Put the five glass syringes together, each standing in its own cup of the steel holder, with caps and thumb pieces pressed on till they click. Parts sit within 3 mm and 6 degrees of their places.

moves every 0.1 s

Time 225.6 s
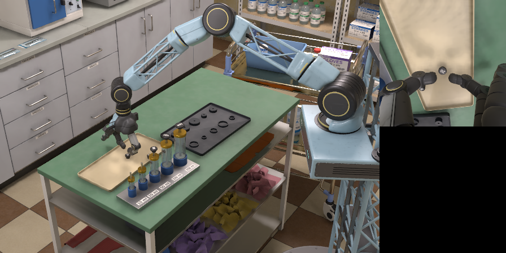C532 R434808707501600500434500575025t500475658i530623658m500523660r470624657e527670711

hold
hold
R501508499
R501514500
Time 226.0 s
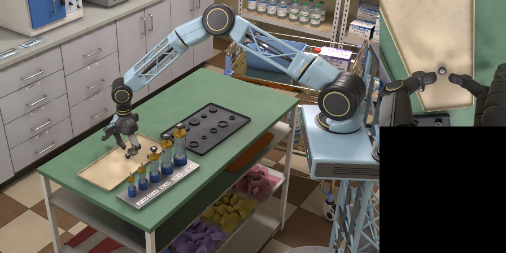C532 R434810707500600500434500575025t500475658i530623658m500523660r470624657e527670710

R501517500
R501514500
R501508500
hold
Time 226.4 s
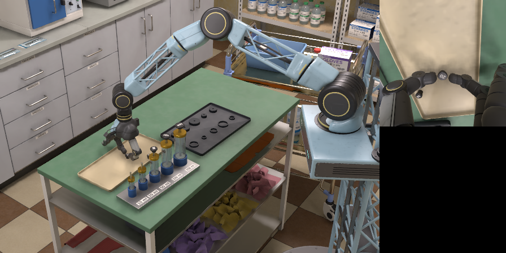C532 R434814707500600500434500575025t500475658i530623658m500523660r470624657e525674710

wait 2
Rt500503500i500501499m500496500
Rt500505500m500495500
Rm500495500
Rt500504500i500502498m500495500
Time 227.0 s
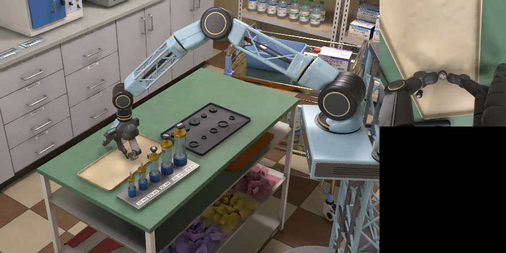C532 R434814707500600500434500575017t500479658i530622659m500519660r470624657e525673710

Rt500503500m500495500
Rt500499499m500497498r500500501
Rt500502497i500499500m500494496r500498502
Rt500505496i500496504m500490494r500493506
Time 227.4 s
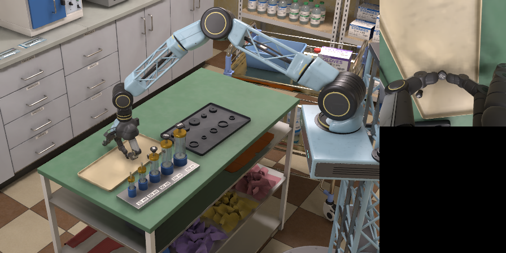C532 R434814707500600500434500575015t500478658i530621660m500517660r470625657e525673710

R500499500i500493506r500493506
R500497500t500507496i500493505m500490495r500492506
R500488500i500493505r500492506
R500474499500501500500i500493505r500492506
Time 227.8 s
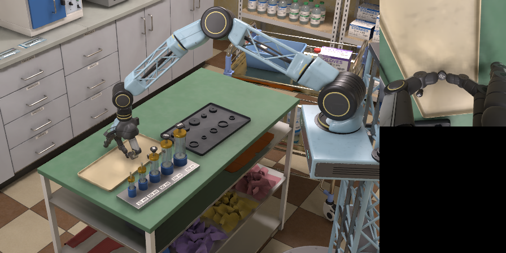C532 R434812707500600500434500575015t500478658i530612667m500517660r470615664e526672710

R503461493500502500500i500493505r500492505
R507455484500502500500i500494504r500492505e514467494
R509457473500503500500i500498501r500492505
R513464464i500501499r500492505
